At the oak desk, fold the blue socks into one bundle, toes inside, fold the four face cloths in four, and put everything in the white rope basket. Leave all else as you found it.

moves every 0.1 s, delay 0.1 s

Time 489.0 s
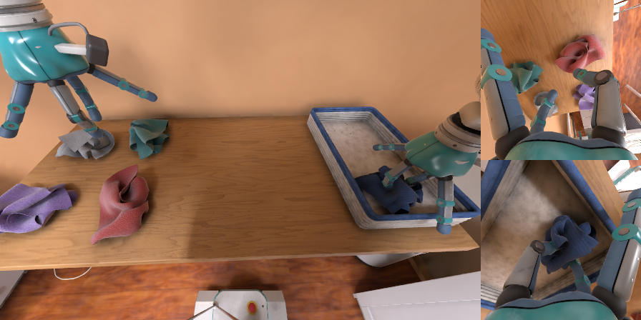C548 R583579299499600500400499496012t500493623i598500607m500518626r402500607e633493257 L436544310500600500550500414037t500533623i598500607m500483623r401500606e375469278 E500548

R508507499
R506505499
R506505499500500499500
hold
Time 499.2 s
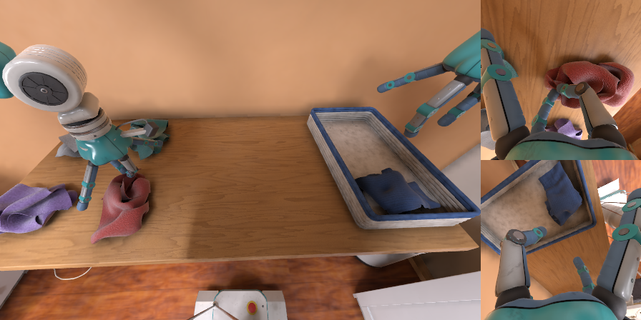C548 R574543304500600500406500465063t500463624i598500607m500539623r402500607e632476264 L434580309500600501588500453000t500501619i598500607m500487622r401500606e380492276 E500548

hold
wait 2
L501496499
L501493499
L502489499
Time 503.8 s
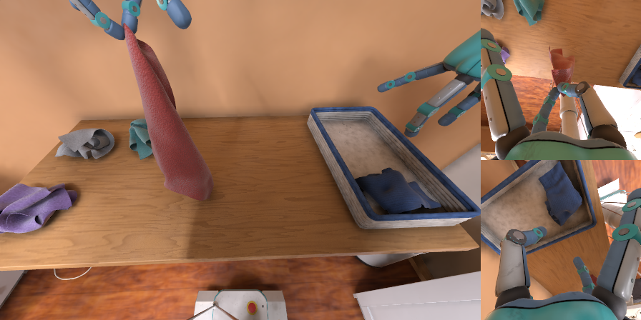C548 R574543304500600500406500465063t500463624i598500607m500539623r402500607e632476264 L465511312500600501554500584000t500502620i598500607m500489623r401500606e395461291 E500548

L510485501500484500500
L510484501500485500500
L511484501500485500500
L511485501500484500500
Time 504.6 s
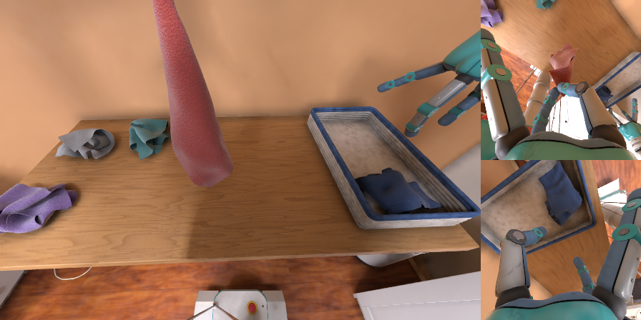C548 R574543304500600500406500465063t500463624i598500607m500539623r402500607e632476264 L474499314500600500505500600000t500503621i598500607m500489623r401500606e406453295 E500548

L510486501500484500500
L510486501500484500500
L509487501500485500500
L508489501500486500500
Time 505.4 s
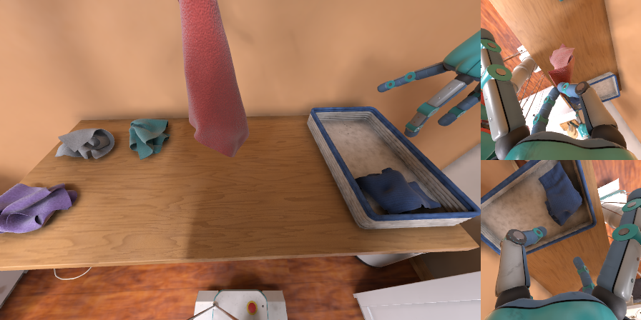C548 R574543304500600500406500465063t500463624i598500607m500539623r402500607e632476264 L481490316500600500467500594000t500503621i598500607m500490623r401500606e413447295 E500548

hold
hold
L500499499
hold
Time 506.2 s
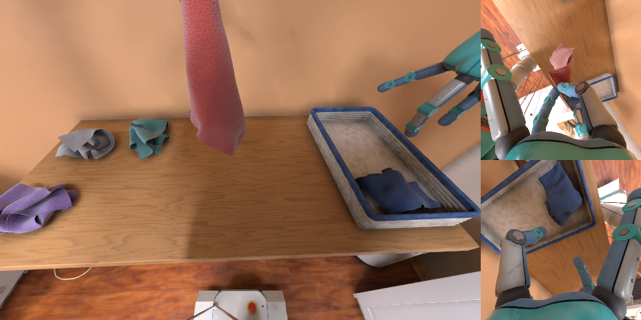C548 R574543304500600500406500465063t500463624i598500607m500539623r402500607e632476264 L481490316500600500466500594000t500503621i598500607m500490623r401500606e414447295 E500548

hold
hold
hold
hold
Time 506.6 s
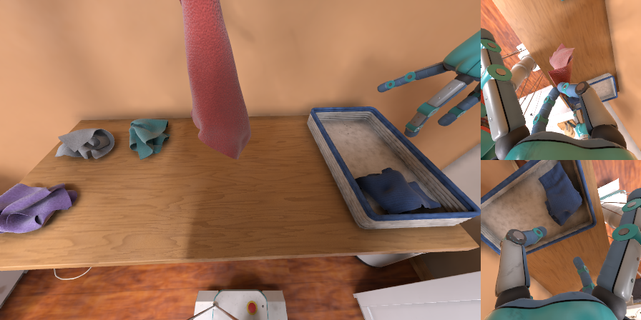C548 R574543304500600500406500465063t500463624i598500607m500539623r402500607e632476264 L481490316500600500466500594000t500503621i598500607m500490623r401500606e414447295 E500548

hold
hold
hold
R499498499499502501500
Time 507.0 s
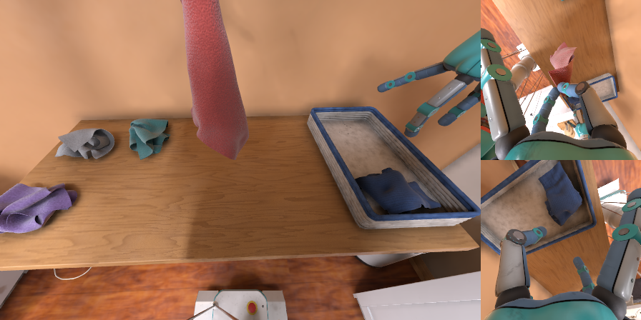C548 R574543304500600500406500465063t500463624i598500607m500539623r402500607e632476264 L481490316500600500466500594000t500503621i598500607m500490623r401500606e414447295 E500548

R497498500498505503500
R495497501498507505500
R494497501497509506500
R493497502496512507500
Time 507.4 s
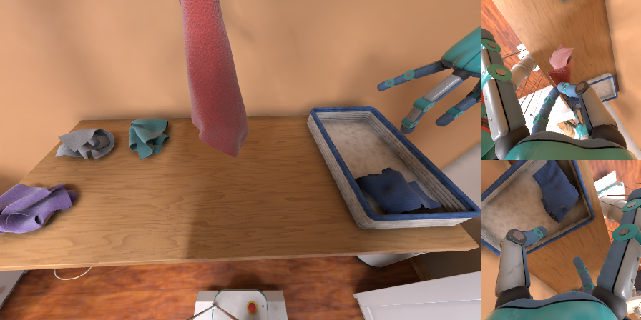C548 R572542304495600497404494473063t500463624i598500607m500539623r402500607e632476264 L481490316500600500466500594000t500503621i598500607m500490623r401500606e414447295 E500548

R491497502496513508500
R491497502496513508500
R491497502496514508500
R491497502496514508500
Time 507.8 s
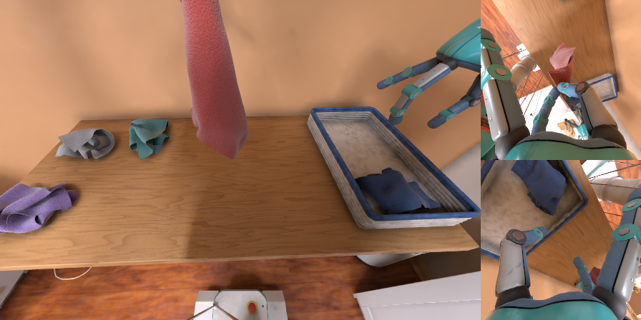C548 R568541306482598493402482493063t500463624i598500607m500539623r402500607e632477263 L481490316500600500466500594000t500503621i598500607m500490623r401500606e414447295 E500548

R491497502496513509500
R491497502496513509500
R491498502495514508500
R490498502496514508500
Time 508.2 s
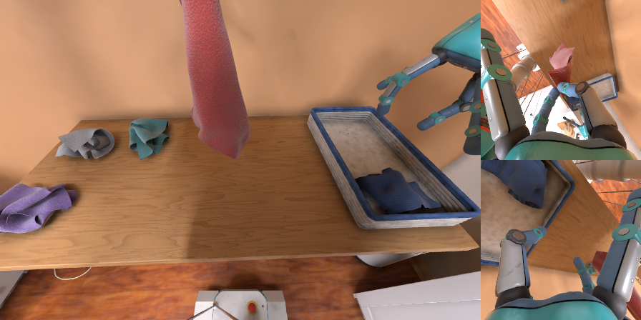C548 R564541307468595492406470515063t500463624i598500607m500539623r402500607e633479262 L481490316500600500466500594000t500503621i598500607m500490623r401500606e414447295 E500548

R490498502496513508500
R491498502496513509500
R490498502496514509500
R490498502496513508500
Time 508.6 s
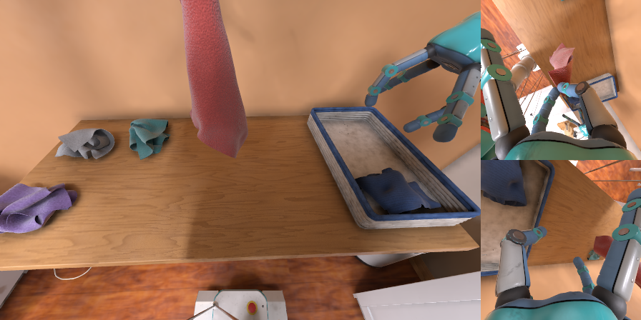C548 R559540308455589494416460536063t500463624i598500607m500539623r402500607e633482261 L481490316500600500466500594000t500503621i598500607m500490623r401500606e414447295 E500548

R490499502496513508500
R490499502495513508500
R490499502494513509500
R490499502492511509500
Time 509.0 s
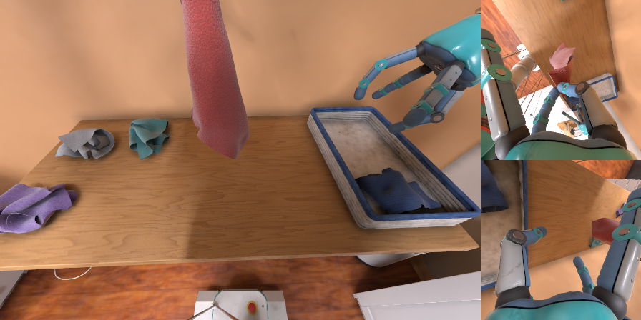C548 R554540310442582498432454557063t500463624i598500607m500539623r402500607e634485259 L481490316500600500466500594000t500503621i598500607m500490623r401500606e414447295 E500548

R489499503490508509500
R489499503489507509500
R489500503489508509500
R489500503489508509500e495507504
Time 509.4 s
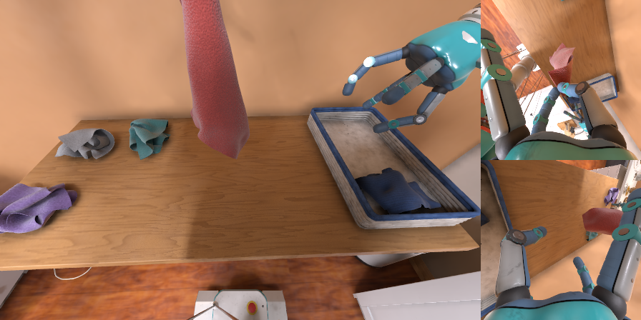C548 R549540312431573494447456573063t500463624i598500607m500539623r402500607e631490260 L481490316500600500466500594000t500503621i598500607m500490623r401500606e414447295 E500548

R489500502489508509500e494509504
R489500502489508509500
R489500502489508509500
R489501503489507509500
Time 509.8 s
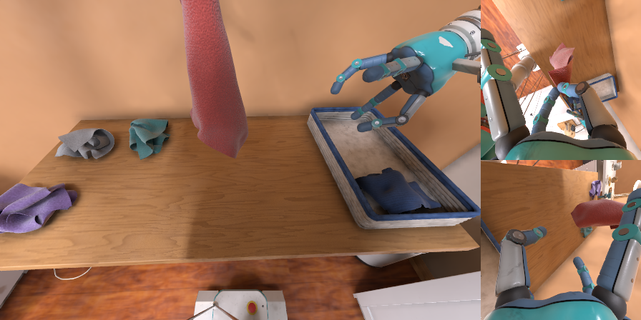C548 R544540313422563491460462584063t500463624i598500607m500539623r402500607e630493261 L481490316500600500466500594000t500503621i598500607m500490623r401500606e414447295 E500548

R488501503489507509500
R488501503489508509500
R488500502489508509500
R488501502489508509500
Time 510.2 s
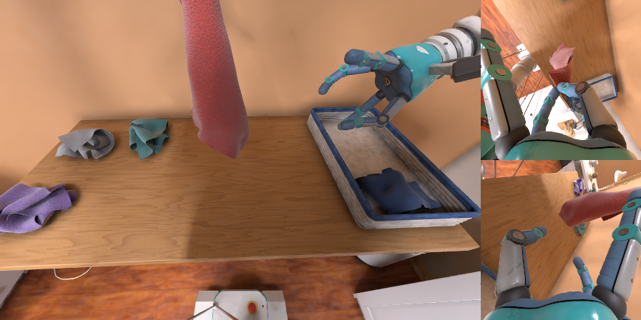C548 R538541315413548491477475594063t500463624i598500607m500539623r402500607e626501261 L481490316500600500466500594000t500503621i598500607m500490623r401500606e414447295 E500548

R488502502489508509500
R487501503489508509500
R487501503489508508500
R489501502490507508500
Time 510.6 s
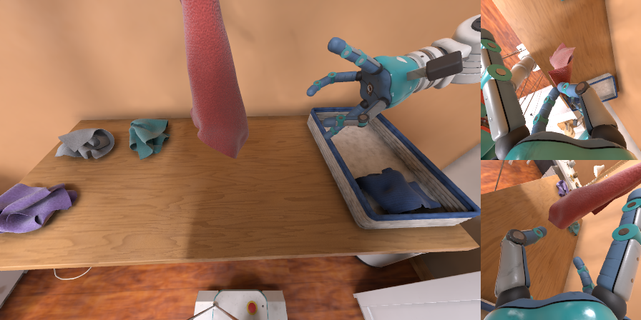C548 R533542316407536495489488599063t500463624i598500607m500539623r402500607e623506261 L481490316500600500466500594000t500503621i598500607m500490623r401500606e414447295 E500548

R490501501492506507500
R492501501493505505500
R495500501495503504500
R497499500498502502500
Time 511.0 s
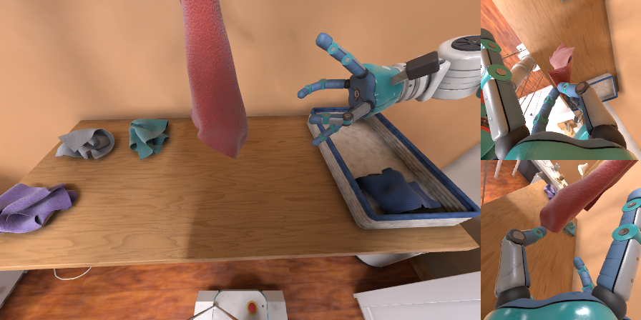C548 R529542317404527499498499600063t500463624i598500607m500539623r402500607e620511260 L481490316500600500466500594000t500503621i598500607m500490623r401500606e414447295 E500548

hold
R500499499500500500500
hold
hold
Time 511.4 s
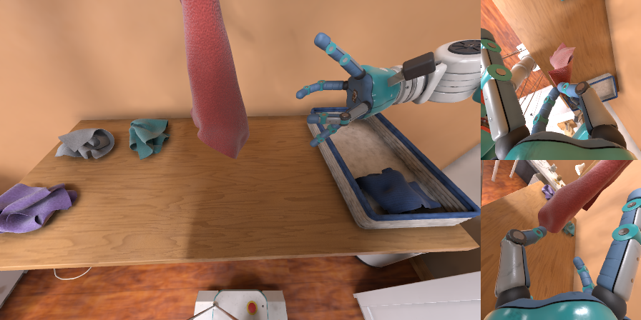C548 R529543317403526499499500600063t500463624i598500607m500539623r402500607e619512259 L481490316500600500466500594000t500503621i598500607m500490623r401500606e414447295 E500548

R499498499 L500498499500502500500
R498497499 L500498498500505500500
R497497499500500501500 L499499498500508500500
R496498499 L499499498500510500500
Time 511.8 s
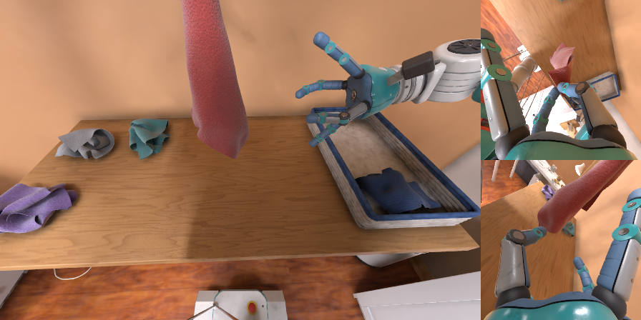C548 R528542317403526499499500600063t500463624i598500607m500539623r402500607e619512259 L481490316500600500470500596000t500503621i598500607m500490623r401500606e414447295 E500548

R496498499500500501500 L499499498501512500500
R496498499 L499499497501514500500
R495498499500500501500 L499498497500515500500
R495497499 L499498497500515500500
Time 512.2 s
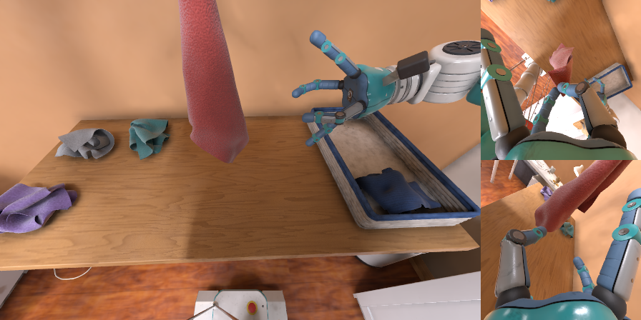C548 R526542317403524499499501600063t500463624i598500607m500539623r402500607e618513260 L481490315499600501489499599000t500503621i598500607m500490623r401500606e413448295 E500548

R495497500501500501500 L499499498500515500500
R495497499501500501500e498500502 L499499498500514500500
R495498499500500501500e498500502 L499499497500514500500
R495498499500500501500e498501502 L499498497500514500500
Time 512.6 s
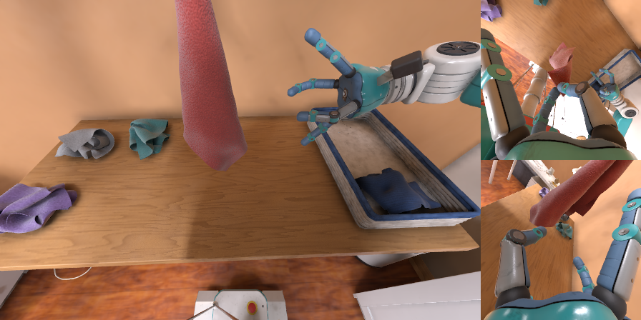C548 R524541318403523499499500600063t500463624i598500607m500539623r402500607e617513261 L481490314500600500514500599000t500503621i598500607m500490623r401500606e412449296 E500548

R495498499500500501500e497502501 L499498497500515500500
R495497499500500501500e497502501 L499498498500515500500
R495497499500500501500e497502501 L499499498500514500500
R495498499500500501500e497502501 L499499497500514500500
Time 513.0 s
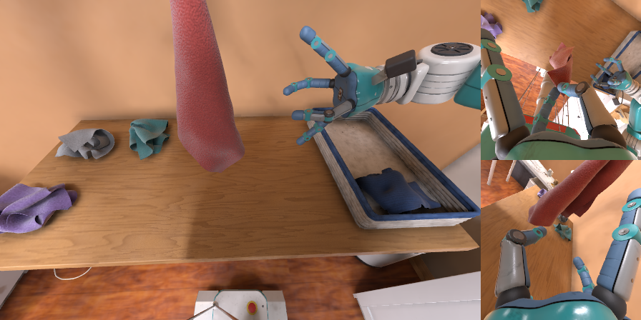C548 R522541318402521499499500600063t500463624i598500607m500539623r402500607e616514261 L480490314500600500533500594000t500503621i598500607m500490623r401500606e412449296 E500548

R495497499500500501500e497502502 L499498497500515500500
R495497499500500501500e497502502 L499499497500515500500
R494498499500500501500e497502501 L499499497500514500500
R495498500500500501500 L499499498500514500500
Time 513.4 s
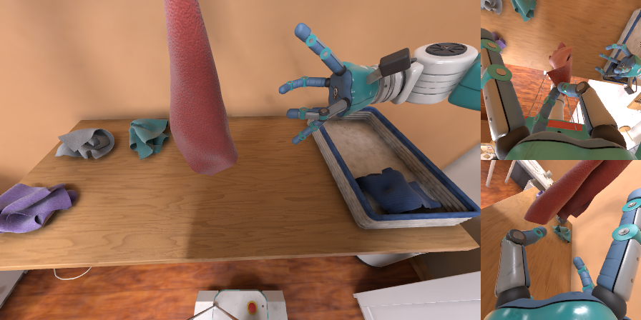C548 R520540318402520499499500600063t500463624i598500607m500539623r402500607e615515262 L480490313499600500554500584000t500503621i598500607m500490623r401500606e412450296 E500548

R495497500500500501500 L499499498500514500500
R495497500500500501500 L499498497500514500500
R496498499500500501500 L499498497500513500500
R496498499 L499499497500512500500
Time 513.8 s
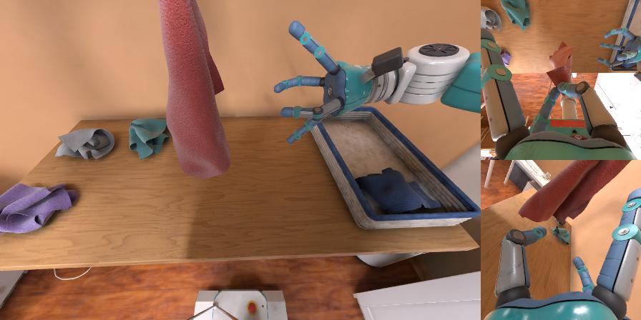C548 R517540318402518499499500600063t500463624i598500607m500539623r402500607e614516262 L479490312499600500570500571000t500503621i598500607m500490623r401500606e411451296 E500548

R497498499500500501500 L499499498501509500500
R498498499 L499498499501506500500
L500498499500503500500
hold
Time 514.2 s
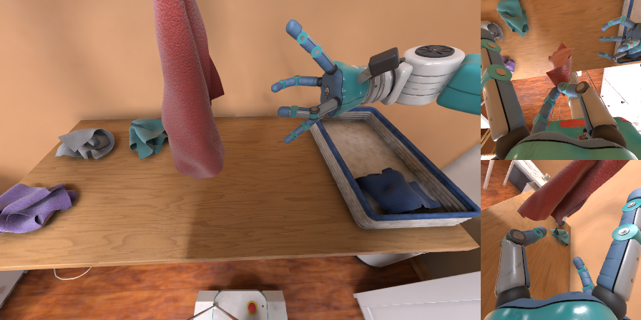C548 R516539318402517499499501600063t500463624i598500607m500539623r402500607e613516262 L479490312499600501578500562000t500503621i598500607m500490623r401500606e411451296 E500548

hold
hold
hold
hold
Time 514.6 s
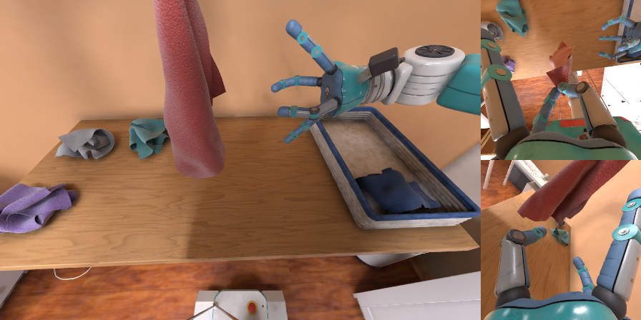C548 R516539318402517499499501600063t500463624i598500607m500539623r402500607e613516262 L479490312499600500578500562000t500503621i598500607m500490623r401500606e411451296 E500548

hold
hold
hold
hold
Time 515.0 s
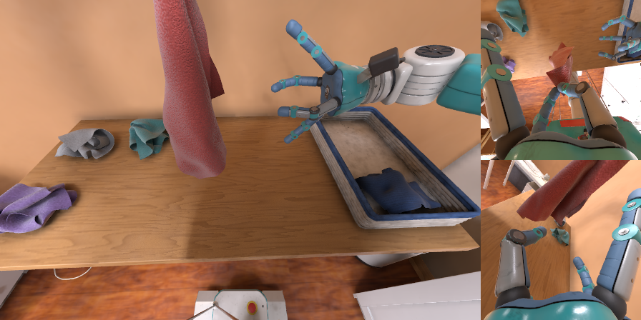C548 R516539318402517499499501600063t500463624i598500607m500539623r402500607e613516262 L479490312499600500578500562000t500503621i598500607m500490623r401500606e411451296 E500548

hold
hold
hold
hold
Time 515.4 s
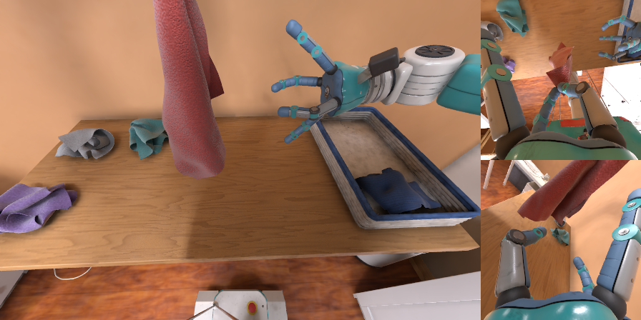C548 R516539318402517499499501600063t500463624i598500607m500539623r402500607e613516262 L479490312499600500578500562000t500503621i598500607m500490623r401500606e411451296 E500548

hold
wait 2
R496498499500500501500
R493497499500500502500
R490496499501501503500
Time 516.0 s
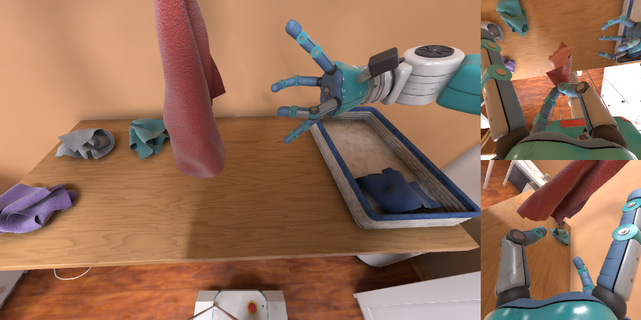C548 R516539318401517499499501600063t500463624i598500607m500539623r402500607e612517263 L479490312499600500578500562000t500503621i598500607m500490623r401500606e411451296 E500548

R487495499501501503500
R484495499500500504500
R483495500500500505500
R482495500500500505500
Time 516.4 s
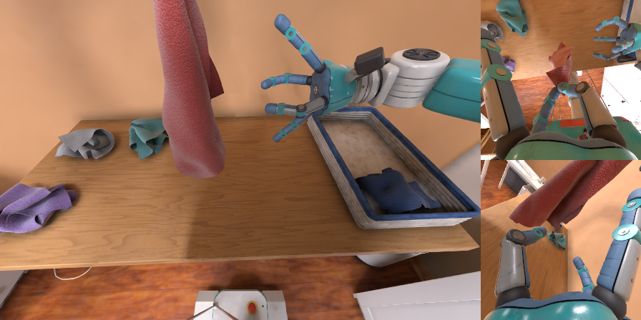C548 R509538318401511500500500600063t500463624i598500607m500539623r402500607e607520263 L479490312499600500578500562000t500503621i598500607m500490623r401500606e411451296 E500548

R482495499500500505500
R482496499500500504500
R482497499500500503500
R483497499e490501505
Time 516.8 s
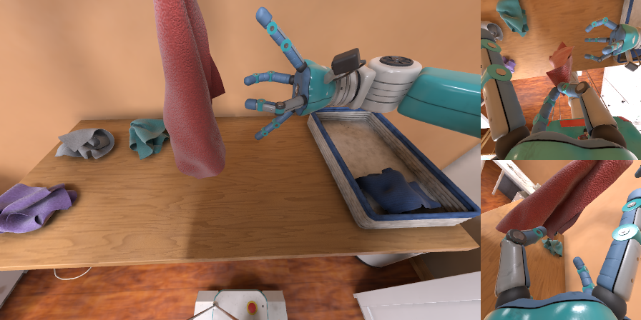C548 R502536318400505500500500600063t500463624i598500607m500539623r402500607e602523264 L479490312499600500578500562000t500503621i598500607m500490623r401500606e411451296 E500548

R485497499e493499506
R489497499e494499504
R492498498e495501502
R496498499e498500501
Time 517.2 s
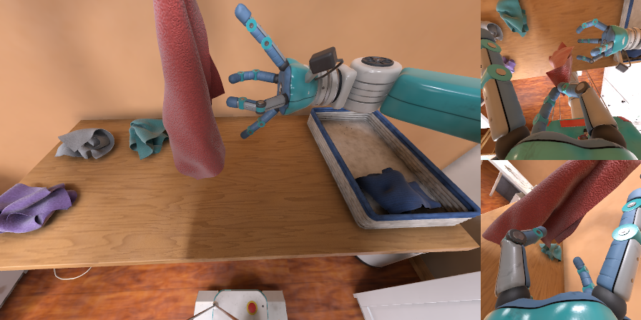C548 R496536318400504500500500600063t500463624i598500607m500539623r402500607e598523266 L479490312499600500578500562000t500503621i598500607m500490623r401500606e411451296 E500548

R499499499
hold
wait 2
Rt500509499m500491500
Rt500517499m500488501
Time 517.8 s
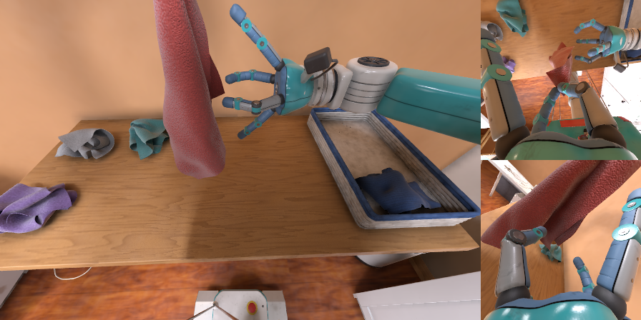C548 R495536318400504500500500600063t500463624i598500607m500539623r402500607e598523266 L479490312499600500578500562000t500503621i598500607m500490623r401500606e411451296 E500548

Rm500488501
Rm500488500
Rt500503500m500489499
Rm500492499
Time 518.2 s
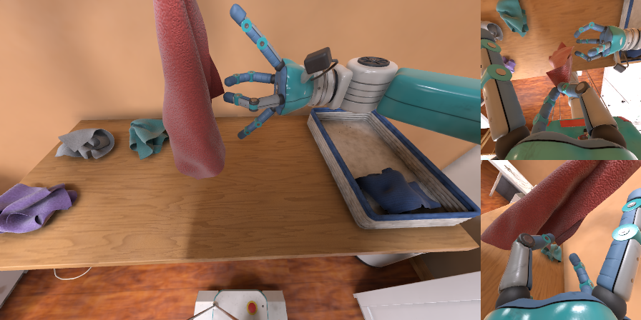C548 R495536318400504500500500600033t500480623i598500607m500526624r402500607e598523266 L479490312499600500578500562000t500503621i598500607m500490623r401500606e411451296 E500548

hold
hold
hold
R496498499
R493498500
